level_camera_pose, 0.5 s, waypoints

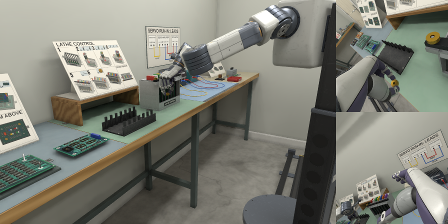R 505 -17 1575, -78 23 -58, -62 -32 72, 96, tips 15 -12 123, 21 106 124, 4 106 125, -13 107 122, -28 104 102. L -8 263 1189, 0 100 0, 88 0 48, 7, tips 15 -30 124, 16 -60 125, 6 -45 62, -10 -42 56, -22 -42 51. Base. Camera 1216, 0 29 96, 100 1 0
R626496644422523442438468572096t500500500i500500500m500500500r500500500l500500500 L498566547500600500588500548007t500500500i500500500m500500500r500500500l500500500 B500500500

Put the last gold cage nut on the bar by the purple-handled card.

L508549593500600500595500532000t501489497i502510497r500501501l501500500
